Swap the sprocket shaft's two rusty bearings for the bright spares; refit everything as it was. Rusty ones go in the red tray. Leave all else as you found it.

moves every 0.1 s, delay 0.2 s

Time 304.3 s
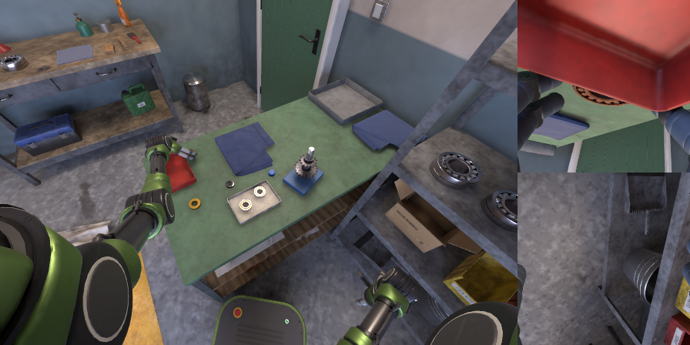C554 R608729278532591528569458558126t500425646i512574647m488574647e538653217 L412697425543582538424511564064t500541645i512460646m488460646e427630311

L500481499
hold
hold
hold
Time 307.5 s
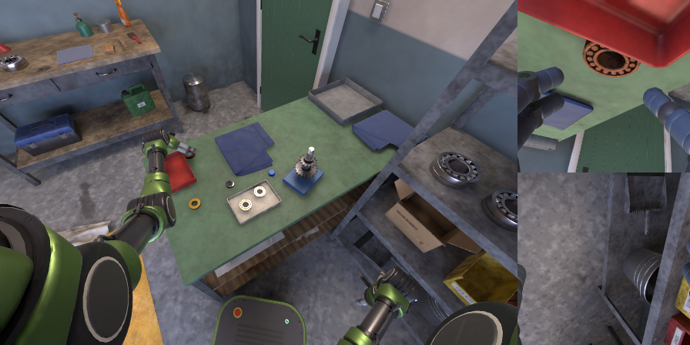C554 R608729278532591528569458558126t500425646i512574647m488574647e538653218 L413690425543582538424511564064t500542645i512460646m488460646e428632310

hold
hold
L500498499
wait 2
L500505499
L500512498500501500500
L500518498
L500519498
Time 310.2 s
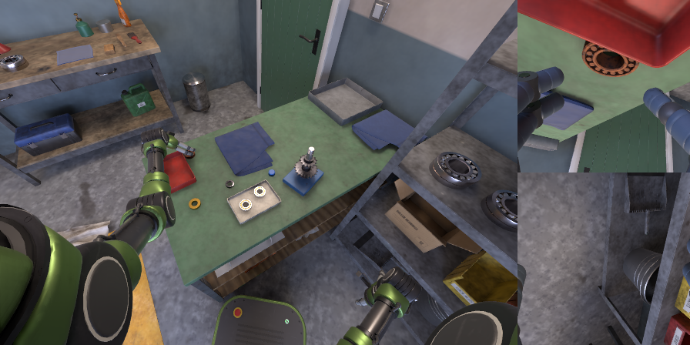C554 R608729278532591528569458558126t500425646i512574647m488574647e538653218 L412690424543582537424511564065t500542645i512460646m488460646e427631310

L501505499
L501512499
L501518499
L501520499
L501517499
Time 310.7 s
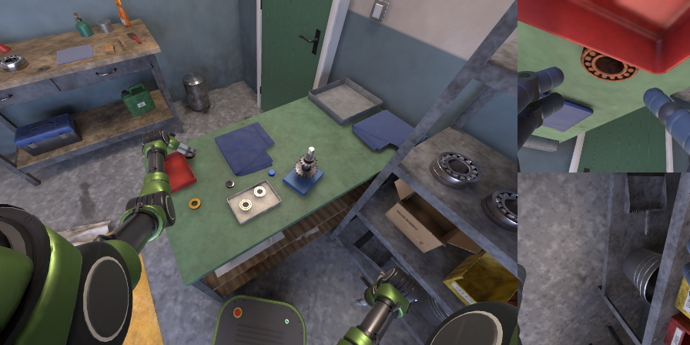C554 R608729278532591528569458558126t500425646i512574647m488574647e538653218 L412694425544582537424511564065t500542645i512460646m488460646e427631311

L500513499
L500508499
hold
hold
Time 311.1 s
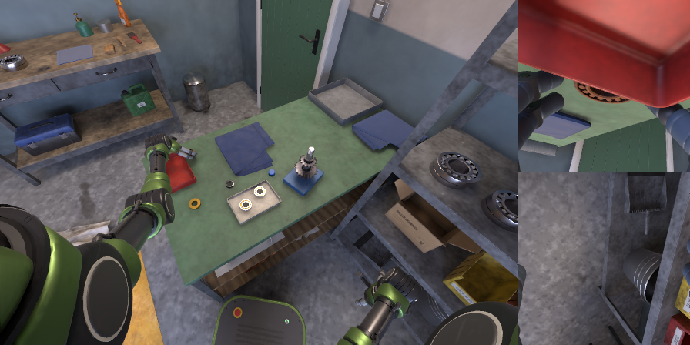C554 R608729278532591528569458558126t500425646i512574647m488574647e538653218 L412699425544582537424511564064t500542645i512460646m488460646e427629312

hold
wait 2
L501490498t500500501
L501481498
L501474499
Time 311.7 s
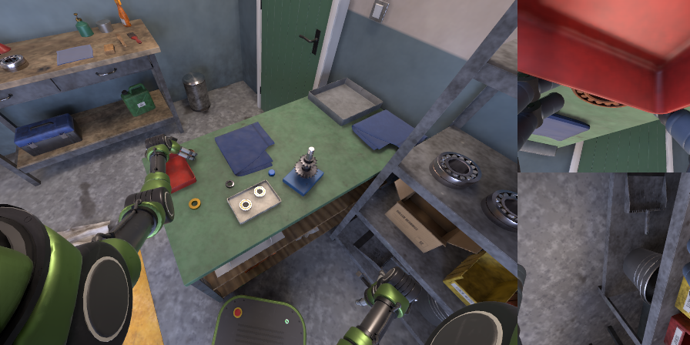C554 R608729278532591528569458558126t500425646i512574647m488574647e538653217 L412698425543582537424511564065t500542646i512460646m488460646e427629312

L501474499
L501481499
Lt500500499
hold
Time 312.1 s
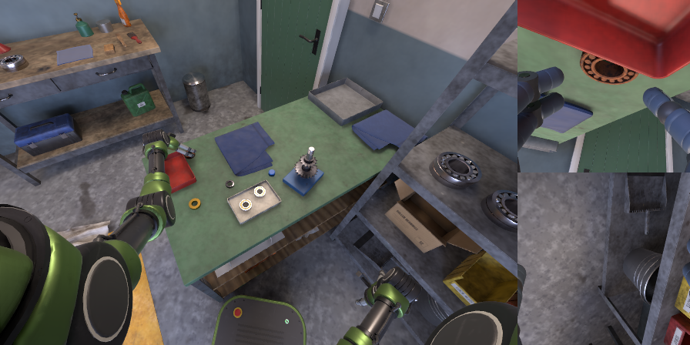C554 R608729278532591528569458558126t500425646i512574647m488574647e538653218 L412691425543582538424511564064t500542646i512460646m488460646e427631311

L500498499
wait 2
L500505499
L500512499501499500500
L500518499
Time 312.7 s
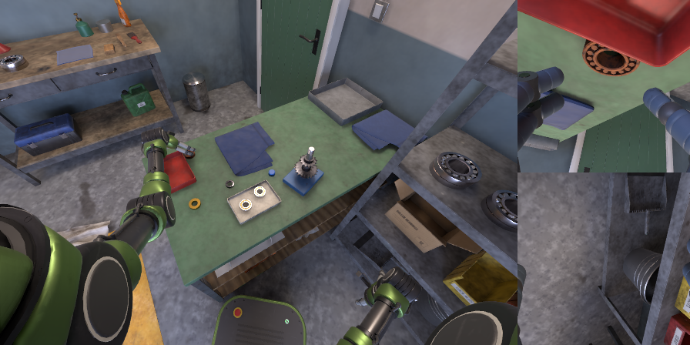C554 R608729278532591528569458558126t500425646i512574647m488574647e538653218 L412690425544582537424511564064t500542645i512460646m488460646e427631310

L500519499
L500517499500500500500
L500513499
hold
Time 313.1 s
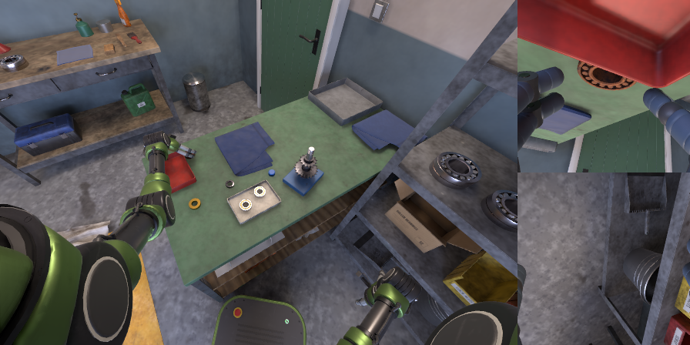C554 R608729278532591528569458558126t500425646i512574647m488574647e538653218 L412697425543582538424511564064t500542645i512460646m488460646e427630311

L500503498
hold
hold
L501490499
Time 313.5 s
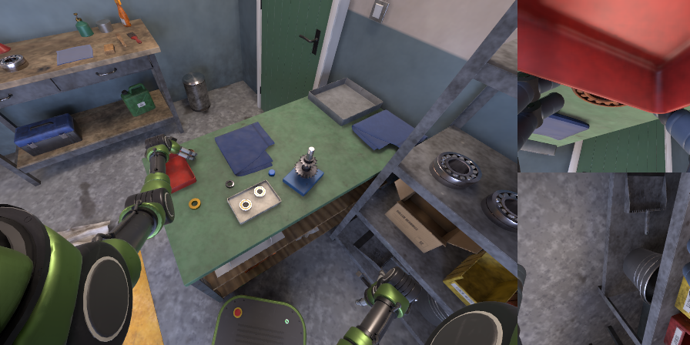C554 R608729278532591528569458558126t500425646i512574647m488574647e538653218 L412699424543582538424511564064t500542645i512460646m488460646e427630312

L501481499
L501475499
L501475498
L501481499
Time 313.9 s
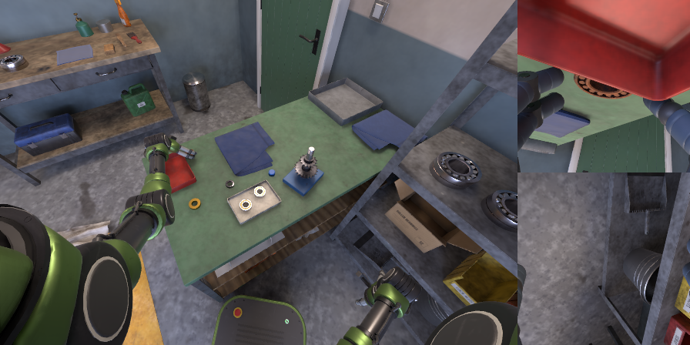C554 R608729278532591528569458558126t500425646i512574647m488574647e538653218 L412694424543582538424511564064t500542645i512460646m488460646e427631311

hold
hold
L500498499
hold
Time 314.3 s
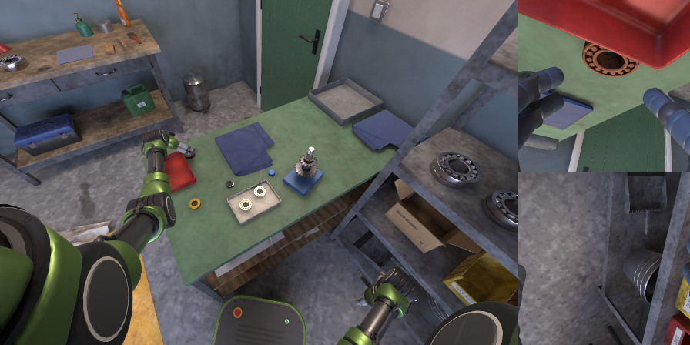C554 R608729278532591528569458558126t500425646i512574647m488574647e538653217 L412690424543582538424511564064t500542645i512460646m488460646e428632310

hold
L500506499
L501512499
L501518499
L501519499
L500517499
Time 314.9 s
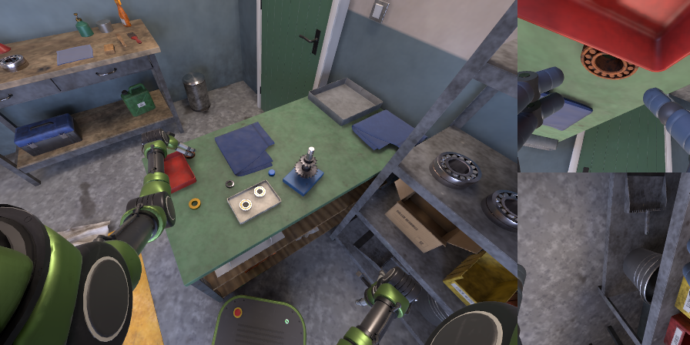C554 R608729278532591528569458558126t500425646i512574647m488574647e538653218 L412694425543582538424511564064t500542645i512460646m488460646e427631311

L500513499
hold
hold
hold
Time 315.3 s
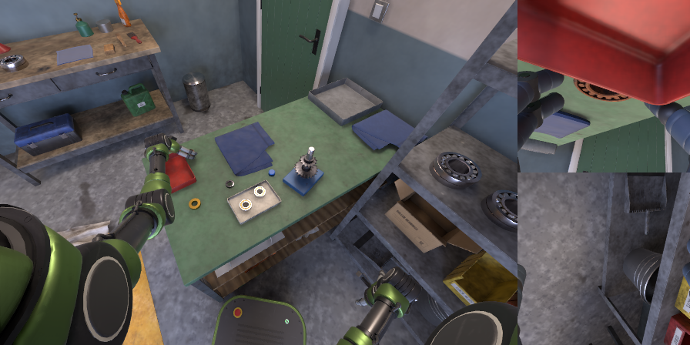C554 R608729278532591528569458558126t500425646i512574647m488574647e538653218 L412699425544582538424511564064t500542645i512460646m488460646e427630312

hold
L501490499
L501481499
L501475499
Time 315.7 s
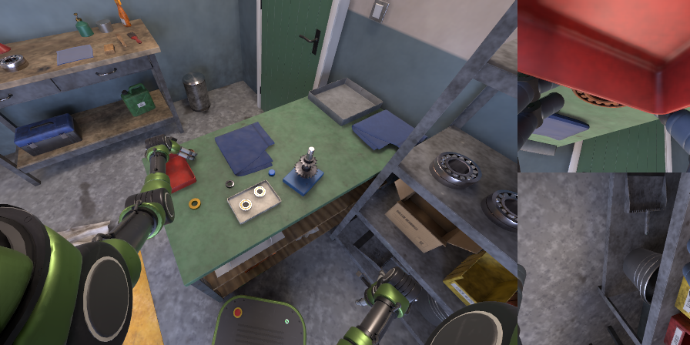C554 R608729278532591528569458558126t500425646i512574647m488574647e538653218 L412698425543582538424511564064t500542645i512460646m488460646e427630312

L501475499
L501481499
hold
hold
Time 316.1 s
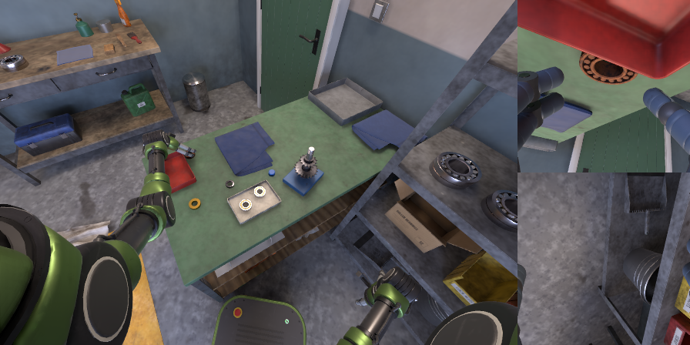C554 R608729278532591528569458558126t500425646i512574647m488574647e538653218 L412691425543582538424511564064t500542645i512460646m488460646e428631310

hold
hold
L500506499
L500512499
L500518499
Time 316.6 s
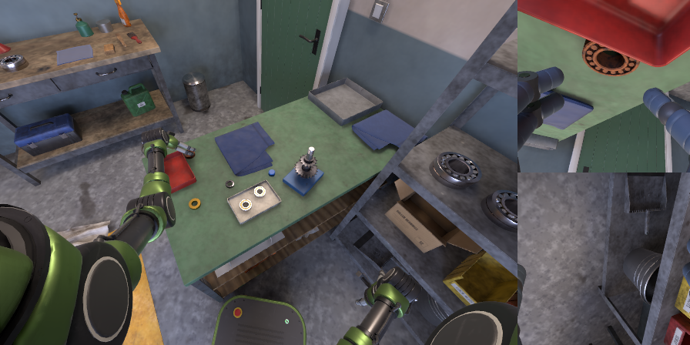C554 R608729278532591528569458558126t500425646i512574647m488574647e538653218 L412691425543582538424511564064t500542645i512460646m488460646e428632310

L500519499
L500517499500500501500
L500513498
L501508498
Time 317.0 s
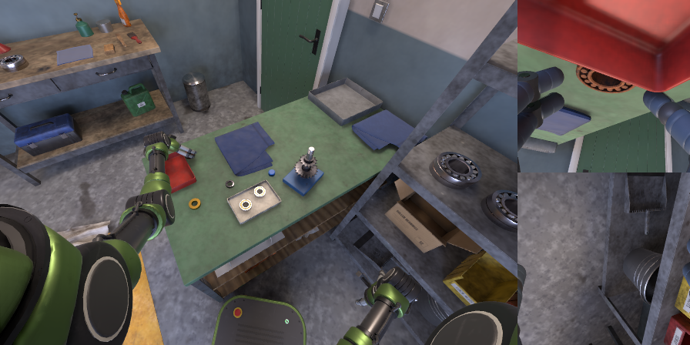C554 R608729278532591528569458558126t500425646i512574647m488574647e538653218 L412697425543582538424511564064t500542645i512460646m488460646e427630312

L501503498
hold
hold
L501490499
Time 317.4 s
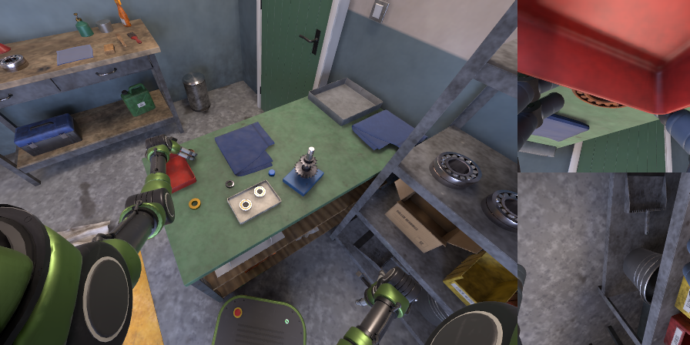C554 R608729278532591528569458558126t500425646i512574647m488574647e538653218 L412699425543582538424510564064t500542645i512460646m488460646e427630312

L501481499
L501474499
L500474499
L500481499
hold
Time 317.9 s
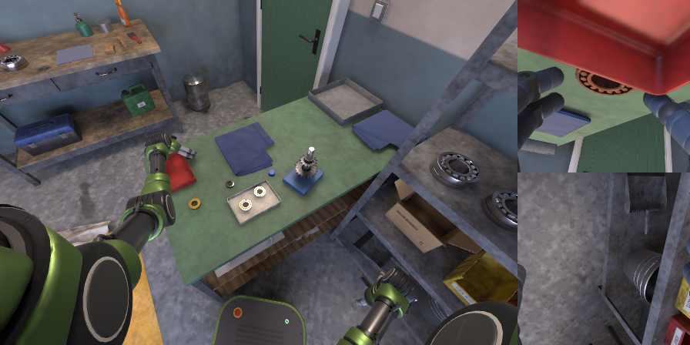C554 R608729278532591528569458558126t500425646i512574647m488574647e538653218 L412693424543582538424510564064t500542645i512460646m488460646e428631310

hold
hold
hold
L501505499
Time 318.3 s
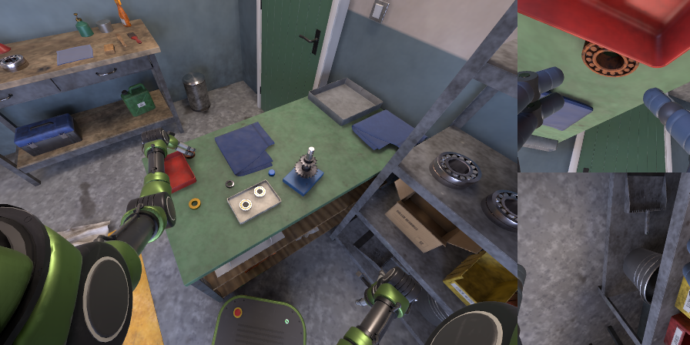C554 R608729278532591528569458558126t500425646i512574647m488574647e538653218 L412690424543582538424510564064t500542645i512460646m488460646e428632310

L501512499500500499500
L501518499
L500519499
L500516499
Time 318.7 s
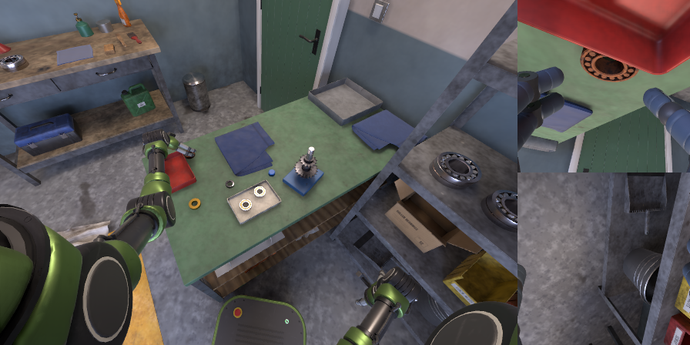C554 R608729278532591528569458558126t500425646i512574647m488574647e538653218 L412694425543582538424511564064t500542645i512460646m488460646e427631311

L500513498
hold
hold
L500500499
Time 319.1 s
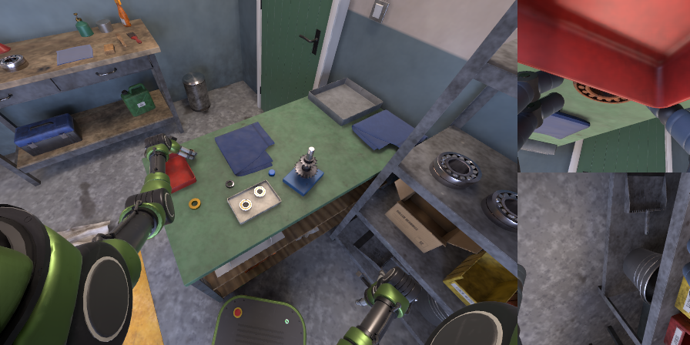C554 R608729278532591528569458558126t500425646i512574647m488574647e538653218 L412699424544582538424511564064t500542645i512460646m488460646e427630312

hold
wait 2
L501490499t500500501
L501481499
L501474499
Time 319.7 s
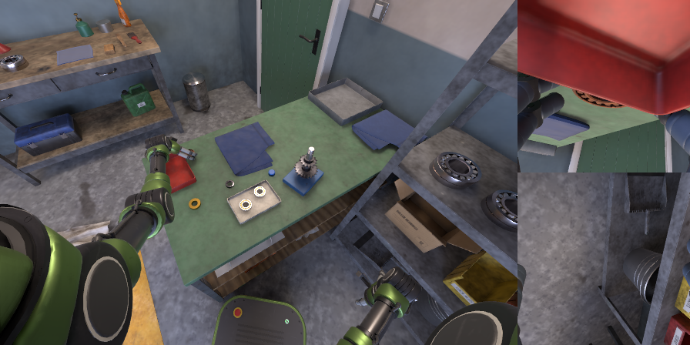C554 R608729278532591528569458558126t500425646i512574647m488574647e538653217 L412698425543582538424511564064t500542646i512460646m488460646e427630312

L501475499
L501482499
L500489499
hold
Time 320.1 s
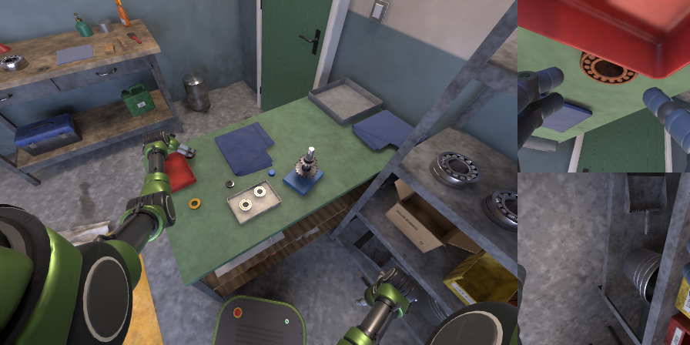C554 R608729278532591528569458558126t500425646i512574647m488574647e538653218 L412691425543582538424511564064t500542646i512460646m488460646e427631311

L500498499
hold
hold
L501505499
L501512499
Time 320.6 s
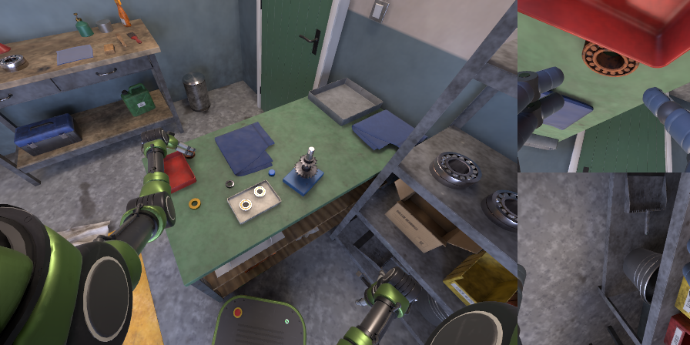C554 R608729278532591528569458558126t500425646i512574647m488574647e538653218 L412690424544582538424511564064t500542646i512460646m488460646e428631310

L500518499
L500519499
L500516499
L500513499
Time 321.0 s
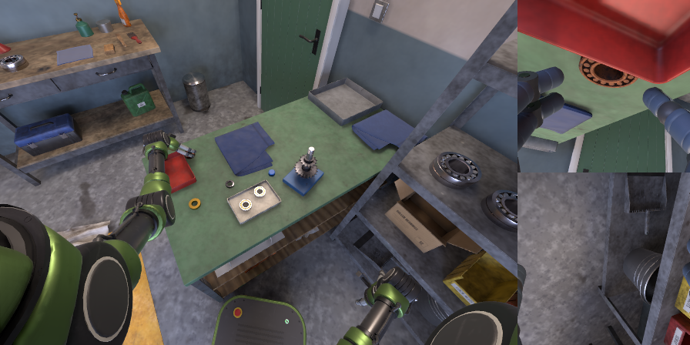C554 R608729278532591528569458558126t500425646i512574647m488574647e538653218 L412695425544582538424511564064t500542646i512460646m488460646e427630311

hold
hold
L501500499
Lt500500499
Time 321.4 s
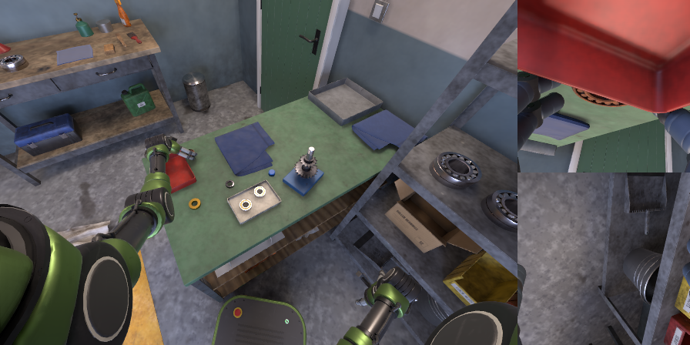C554 R608729278532591528569458558126t500425646i512574647m488574647e538653218 L412699425543582538424511564064t500541646i512460646m488460646e427629312

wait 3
L500490498
L500481498
L500474499
L501475499
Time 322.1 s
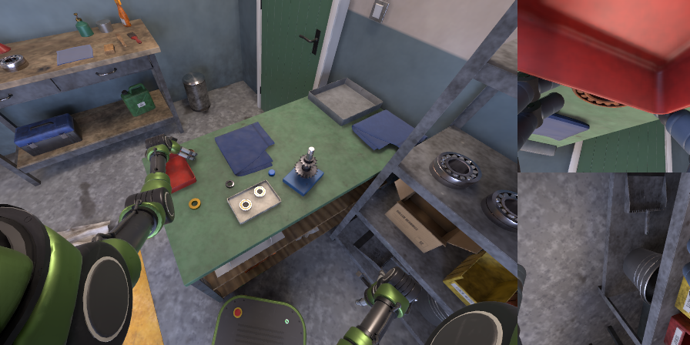C554 R608729278532591528569458558126t500425646i512574647m488574647e538653218 L412698425543582538424511564064t500542645i512460646m488460646e427630312

L501481499
hold
hold
hold
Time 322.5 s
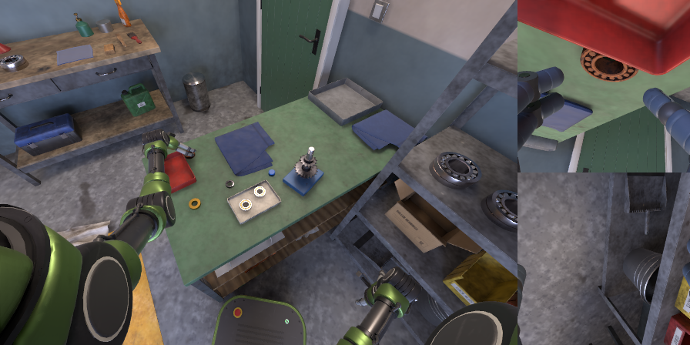C554 R608729278532591528569458558126t500425646i512574647m488574647e538653218 L412691425543582538424511564064t500542645i512460646m488460646e428631310

hold
L500505499
L501512499
L501518499
L501519499
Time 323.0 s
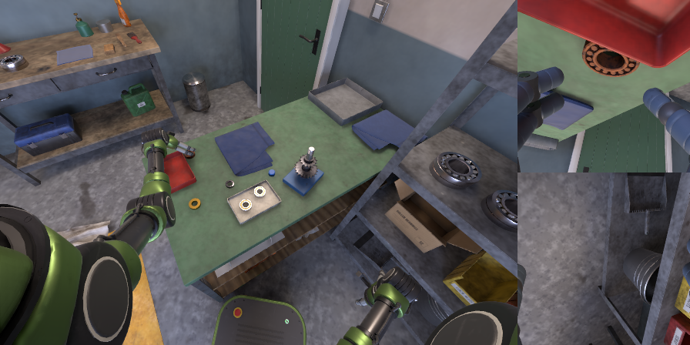C554 R608729278532591528569458558126t500425646i512574647m488574647e538653218 L412691425543582538424511564064t500542645i512460646m488460646e427631311

L500517499
L500513499
L500508499500500501500
hold
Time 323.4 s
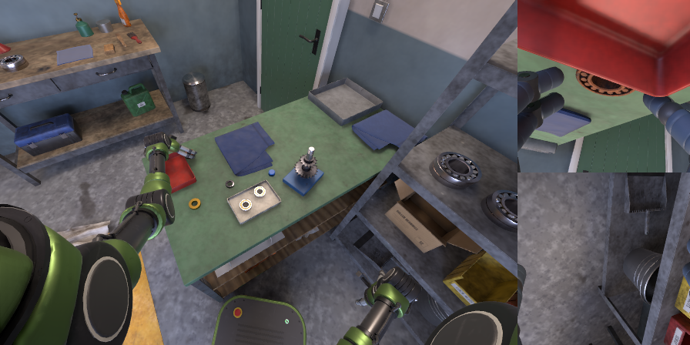C554 R608729278532591528569458558126t500425646i512574647m488574647e538653217 L412698425544582538424511564064t500542645i512460646m488460646e427630312

hold
Lt500500501
hold
hold
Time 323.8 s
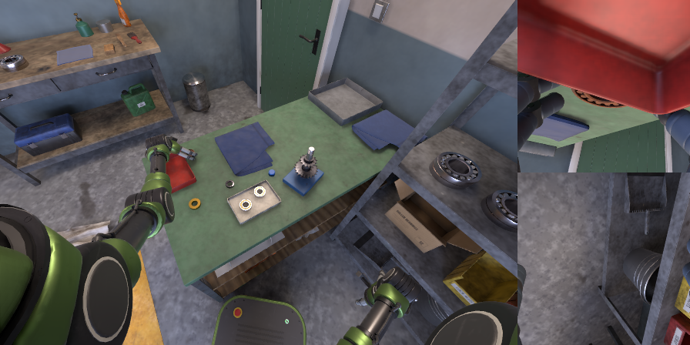C554 R608729278532591528569458558126t500425646i512574647m488574647e538653218 L412699425543582538424510564064t500541646i512460646m488460646e427629313

L501490498
L501481499t500501500
L501474499
L501475499
L500482498
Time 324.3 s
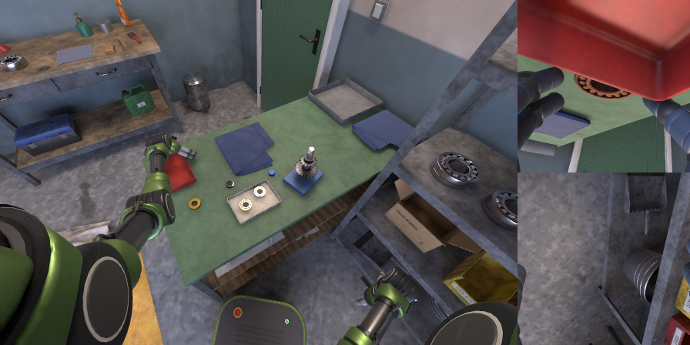C554 R608729278532591528569458558126t500425646i512574647m488574647e538653217 L412695425543582538424510564064t500542646i512460646m488460646e428631311

L500489499
hold
hold
hold
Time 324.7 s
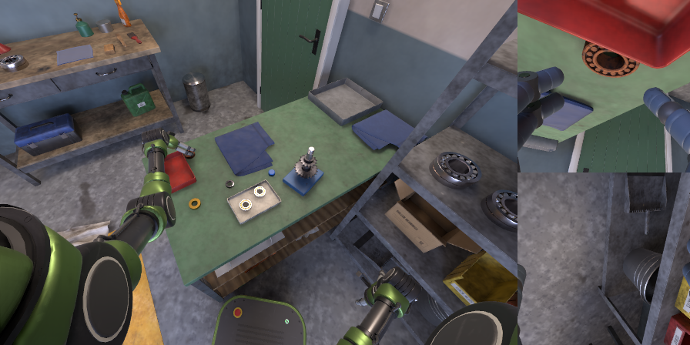C554 R608729278532591528569458558126t500425646i512574647m488574647e538653218 L412690425543582538424511564065t500542646i512460646m488460646e428631310

hold
L500505499
L500512499
L500518499
L500519499
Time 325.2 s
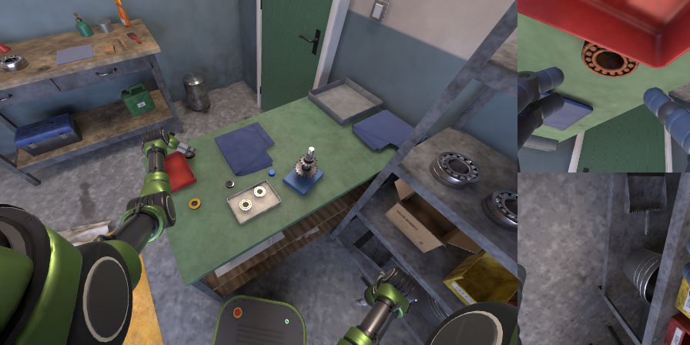C554 R608729278532591528569458558126t500425646i512574647m488574647e538653218 L412692425543582538424511564065t500542646i512460646m488460646e427631311

L501517499
L501513498
L501508498
hold
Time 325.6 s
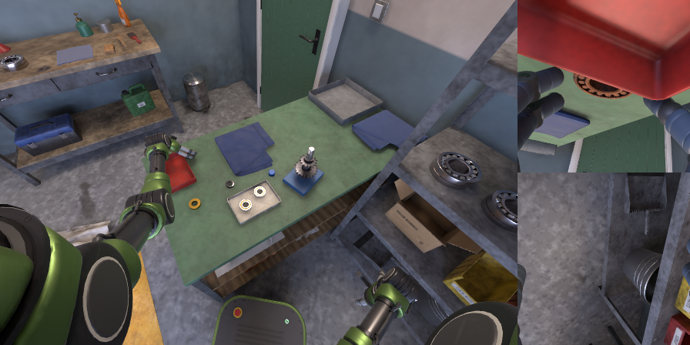C554 R608729278532591528569458558126t500425646i512574647m488574647e538653217 L412698425543582538424511564065t500542646i512460646m488460646e427630312

hold
hold
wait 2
L500490499
L500481499t500500499
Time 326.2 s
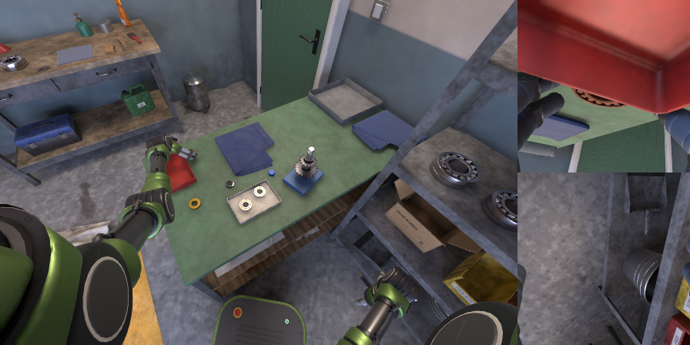C554 R608729278532591528569458558126t500425646i512574647m488574647e538653218 L412699425543582538424510564065t500542646i512460646m488460646e427630312

L500474499
L501475499t500499500
L501482499
L501489499
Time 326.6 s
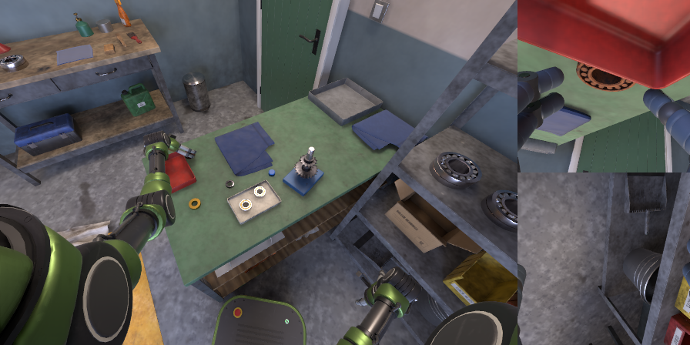C554 R608729278532591528569458558126t500425646i512574647m488574647e538653218 L412692425543582538424510564064t500541645i512460646m488460646e428631311

Lt500501500
Lt500501500
hold
hold
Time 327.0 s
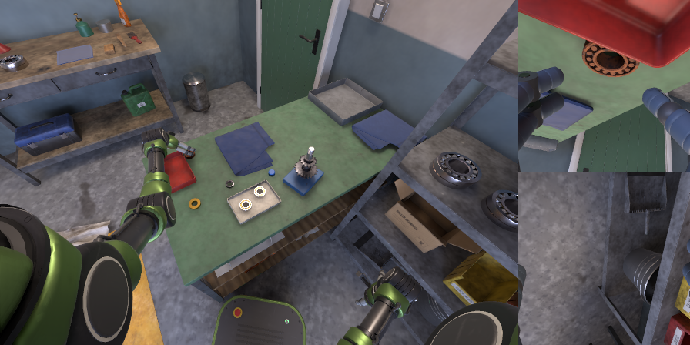C554 R608729278532591528569458558126t500425646i512574647m488574647e538653218 L412690425543582538424511564064t500542645i512460646m488460646e428632310

L500505499
L500512499
L500518499
L500519499
L500516499
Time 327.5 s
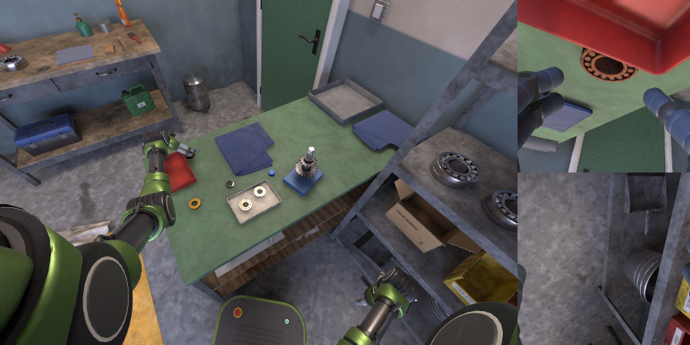C554 R608729278532591528569458558126t500425646i512574647m488574647e538653218 L412694425543582538424511564064t500542645i512460646m488460646e427631311

L500513499
L501508498
hold
hold
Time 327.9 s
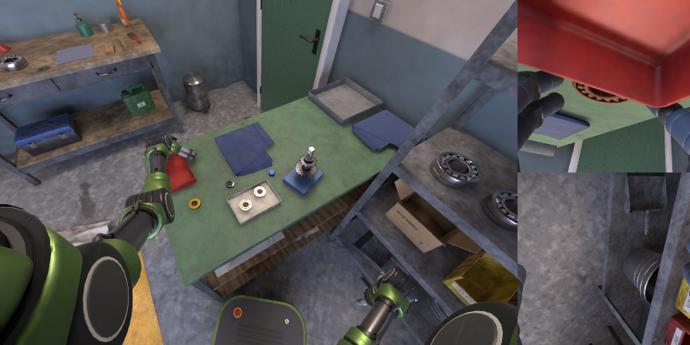C554 R608729278532591528569458558126t500425646i512574647m488574647e538653218 L412699425543582538424511564064t500542645i512460646m488460646e427630312

hold
hold
Lt500499500
hold
L501500499
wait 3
L501491499
L501482499500500499500
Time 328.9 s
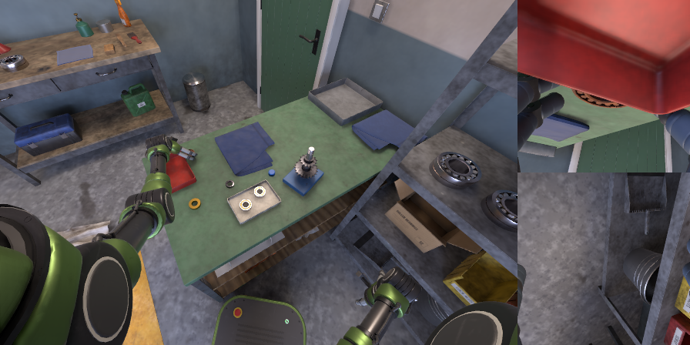C554 R608729278532591528569458558126t500425646i512574647m488574647e538653218 L412699425543582538424510564064t500542645i512460646m488460646e427630312

L500474499
L500474499
L500481499
hold
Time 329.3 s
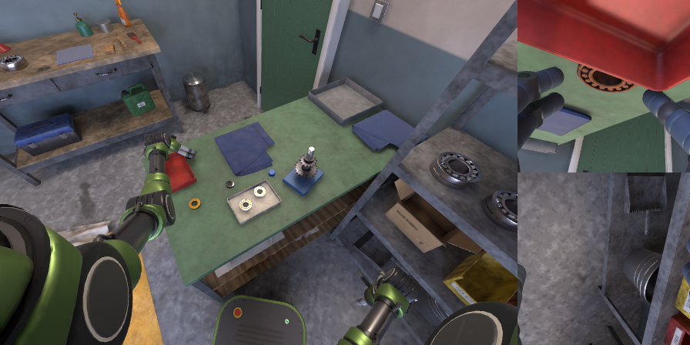C554 R608729278532591528569458558126t500425646i512574647m488574647e538653218 L412692424543582538424511564064t500541645i512460646m488460646e427631311

hold
hold
hold
hold
L500505498
